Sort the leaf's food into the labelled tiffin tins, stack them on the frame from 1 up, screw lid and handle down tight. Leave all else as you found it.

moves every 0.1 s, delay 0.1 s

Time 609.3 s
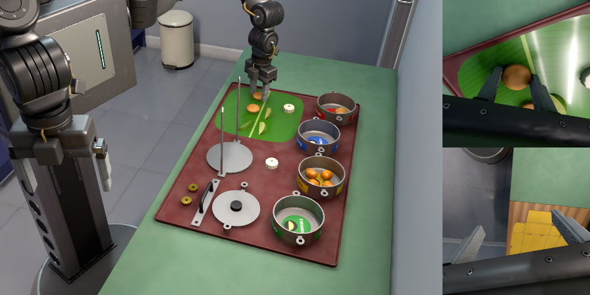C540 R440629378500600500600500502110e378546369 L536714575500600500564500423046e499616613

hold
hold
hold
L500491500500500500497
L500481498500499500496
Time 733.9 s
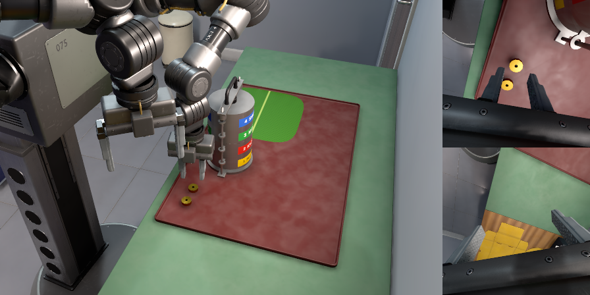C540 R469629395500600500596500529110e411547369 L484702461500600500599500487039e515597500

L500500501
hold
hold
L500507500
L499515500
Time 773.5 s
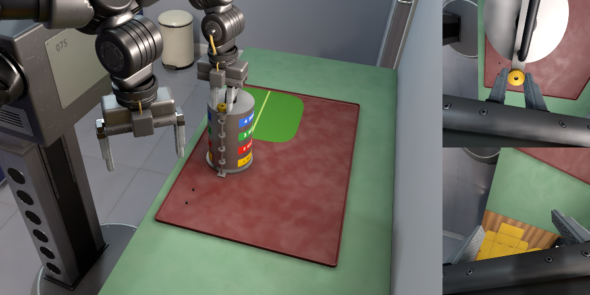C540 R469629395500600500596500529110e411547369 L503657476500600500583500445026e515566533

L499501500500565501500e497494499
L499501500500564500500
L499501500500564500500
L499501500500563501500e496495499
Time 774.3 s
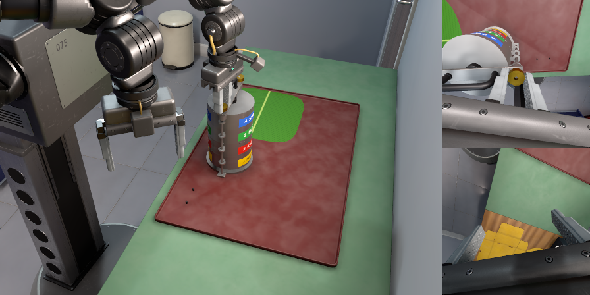C540 R469629395500600500596500529110e411547369 L503657476500600500427500431026e512562532

L499501500500564501500
L499501500500563501500e496495499
L499501500500564501500
L499501500500565501500
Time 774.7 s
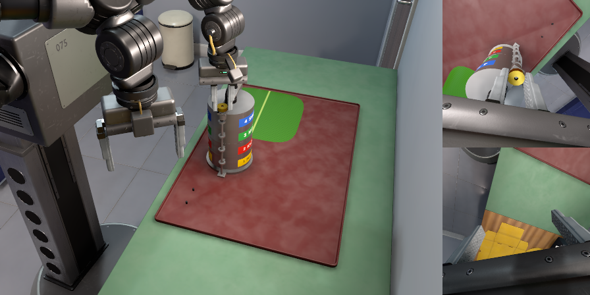C540 R469629395500600500596500529110e411547369 L503658476500600500401500513026e510560531

L499501500500564501500e497495499
L499501500500563501500
L499501500500563501500e495494498
L499501500500565501500
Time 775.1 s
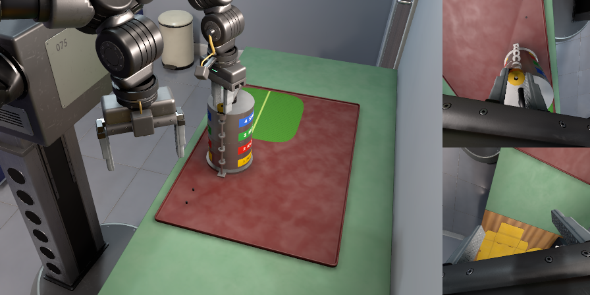C540 R469629395500600500596500529110e411547369 L503658476500600500449500586026e508557531

L499502501500564501500
L499502501500560501510e496495497
L499502500500538501506
L499502500500516500500
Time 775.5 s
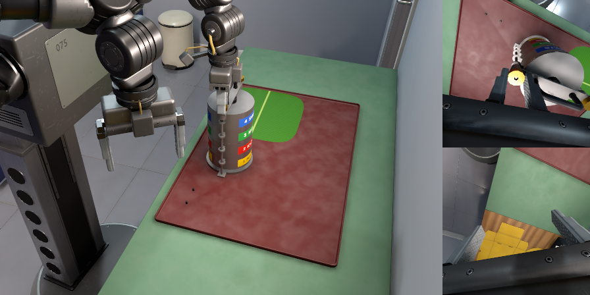C540 R469629395500600500596500529110e412546369 L503658476500600500531500595026e507555530

L500501500
L500499500500496500500
L500499500500475500500
L500500500501452500500
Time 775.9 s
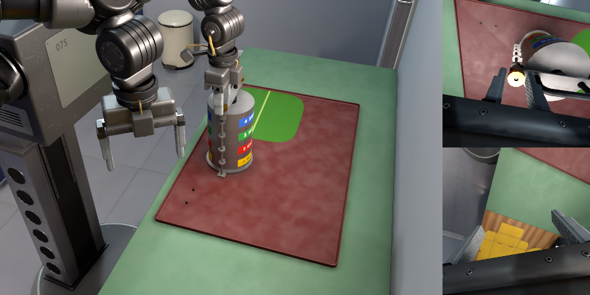C540 R469629395500600500596500529110e411546369 L503658476500600500532500595032e507556530

L500500500501439500500
L500500500500437500500e503505502
L500500501500436500500
L500500501500437500500
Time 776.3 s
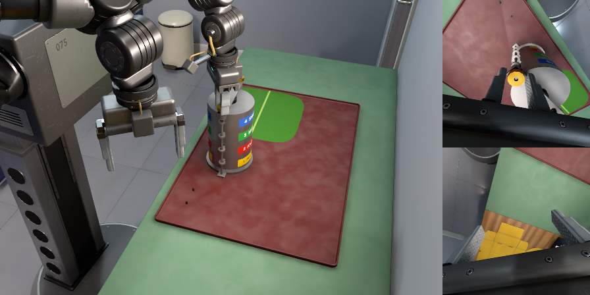C540 R469629395500600500596500529110e411547369 L503658476500600500451500587032e509558531

L500499500500436500500e504505502
L500500500500436499500
L500500500500436499500
L500500500500438500500e504505501
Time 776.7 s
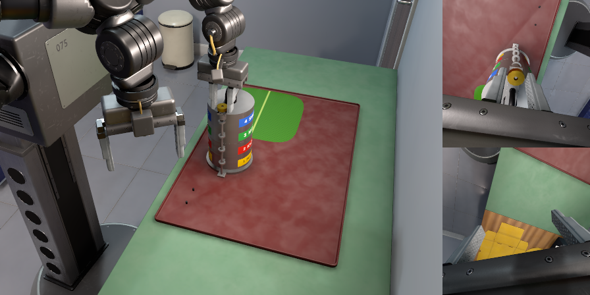C540 R469629395500600500596500529110e411547369 L503658476500600500401500516032e511560532

L500500500500437500500
L500499500501437500500
L500500500501437500500e503504500
L500500500500436500500
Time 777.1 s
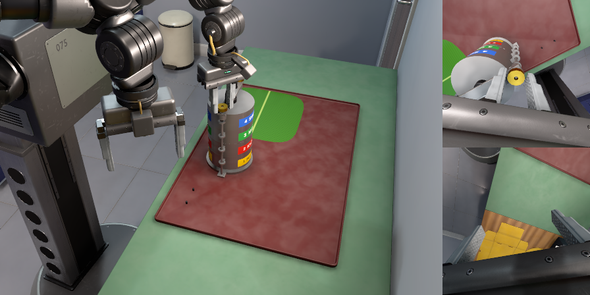C540 R469629395500600500596500529110e411547369 L503658476500600500425500434032e512562532

L499500500500436499500
L499500500500437500500
L500500500500436500500e503504500
L501500500501437500500
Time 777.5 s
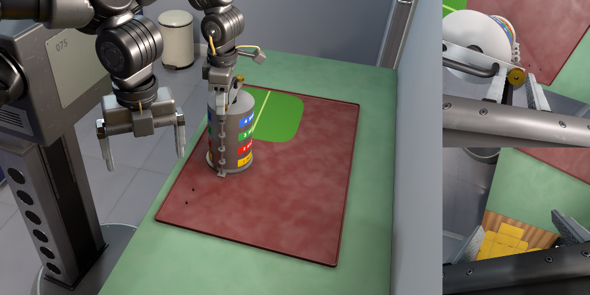C540 R469629395500600500596500529110e411547369 L503658476500600500505500400032e514565533

L500500501501437500500
L499500500500437500500e503505501
L500499500500437500500
L500499500500436500500
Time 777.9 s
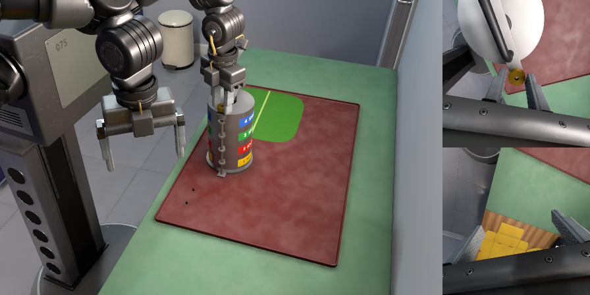C540 R469629395500600500596500529110e412547369 L503658476500600500581500442032e515567533

L500500500501437500500e503505500
L500500501501437500500
L500500500500437500500
L499500500500441500500e502504500
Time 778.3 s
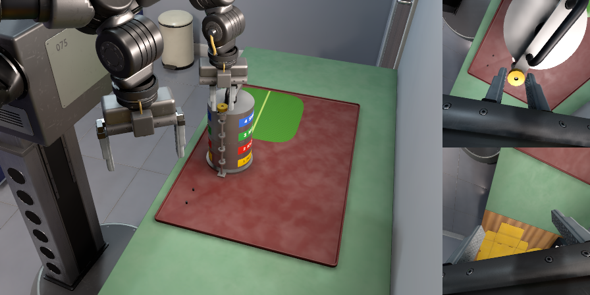C540 R469629395500600500596500529110e411547369 L503658476500600500597500526032e517569533

L500500500500461500500
L500500500500484500468
hold
hold
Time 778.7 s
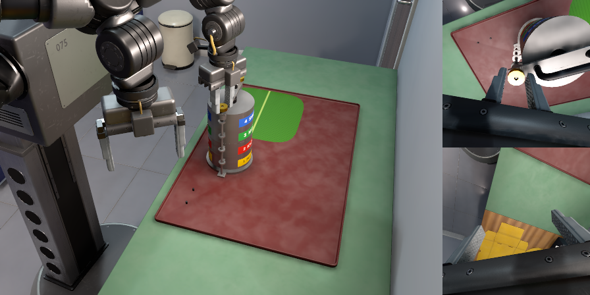C540 R469629395500600500596500529110e411547369 L503658476500600500575500567026e517570533

hold
hold
hold
L500500500500525500500
L500500500500550500500
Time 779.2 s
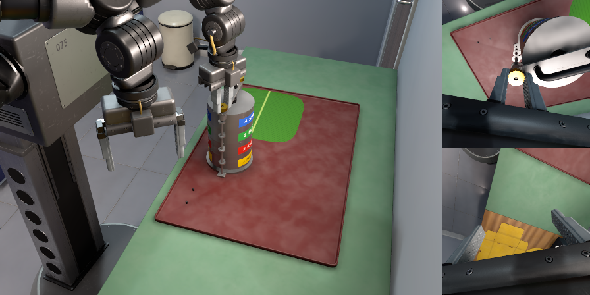C540 R469629395500600500596500529110e411547369 L503658476500600500576500565024e517569533

L499500500500563500500e496494499
L499500500500563500500
L499500500500564500500
L499500500500563500500e497494500
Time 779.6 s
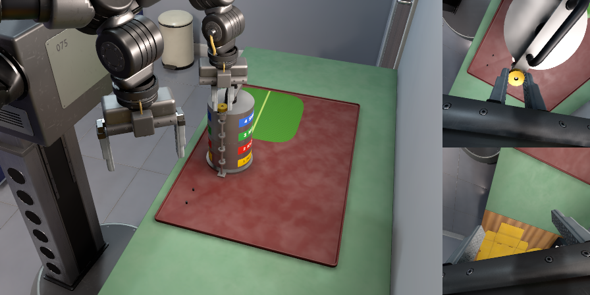C540 R469629395500600500596500529110e411547369 L503658476500600500599500484024e516568533

L499500500500564501500
L499500500500564501500
L499500500500564501500e496493500
L499500500500564501500
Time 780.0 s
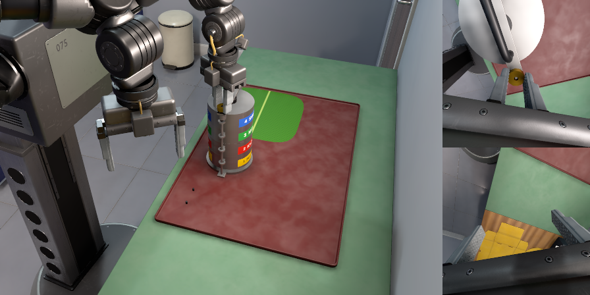C540 R469629395500600500596500529110e411547369 L503658476500600500549500413024e514565532

L499500500500563500500
L499500500500564500500
L499500500500564501500e496494500
L499500500500564501500
